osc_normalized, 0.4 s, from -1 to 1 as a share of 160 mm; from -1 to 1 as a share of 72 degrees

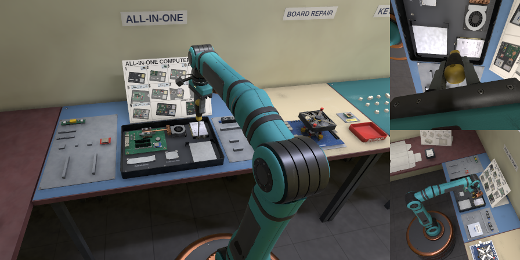R 553 114 180, 0 0 -100, 91 42 0, 31. Camera -293 213 786, 75 -8 -65, -7 -100 3

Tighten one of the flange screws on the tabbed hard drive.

[0.020, -0.011, 0.000, -0.002, -0.004, -0.663, 0.61]
